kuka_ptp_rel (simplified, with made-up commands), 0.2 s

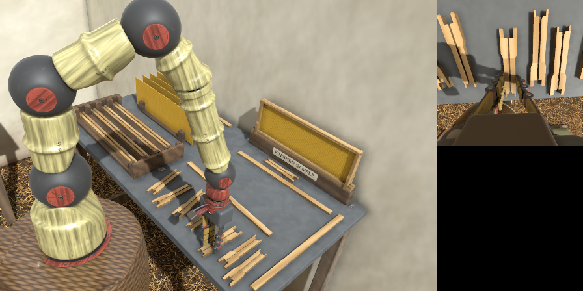R joints 61 1 51 110 1 18 -24, 213 -327 21, 0 0 -100, -62 -79 0, 26. Torso joints 268. Base. Camera -506 -417 895, 81 11 -58, 19 -98 8

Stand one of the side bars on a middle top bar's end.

PTP_REL {A1 0.01, A2 -0.65, A3 -0.46, A4 0.40, A5 -0.03, A6 0.70, A7 0.03}
GRIP(16.8)
